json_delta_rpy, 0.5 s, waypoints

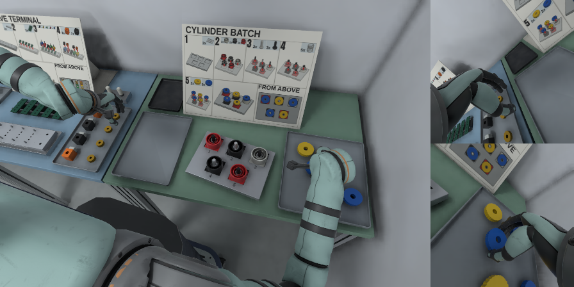R 458 -429 21, 0 0 -100, 98 -18 0, 43, tips 12 11 105, 20 67 106, 6 66 106. L 403 180 131, 0 0 -100, -96 -27 0, 36, tips 13 -15 104, 20 -64 105, 6 -64 105. Base. Camera 74 -296 661, 50 24 -83, 32 -94 -8

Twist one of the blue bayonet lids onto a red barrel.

{"right": {"position": {"x": -0.1, "y": 8.4, "z": 22.7}, "rotation": {"roll": 0.1, "pitch": 0.2, "yaw": 0.5}, "grip": 0.31, "thumb": {"thumb_x": 4.4, "thumb_y": 42.3, "thumb_z": -15.4}, "index": {"index_x": -2.0, "index_y": -22.0, "index_z": -5.6}, "middle": {"middle_x": -0.8, "middle_y": -20.4, "middle_z": -7.7}}, "left": {"position": {"x": 0.3, "y": -0.4, "z": 0.0}, "thumb": {"thumb_x": 0.1, "thumb_y": 0.2, "thumb_z": 0.0}, "index": {"index_x": 0.0, "index_y": 0.4, "index_z": 0.0}, "middle": {"middle_x": 0.0, "middle_y": -0.1, "middle_z": 0.0}}, "base": {"forward": 0.1, "left": 0.0, "turn_left": 0.0}}
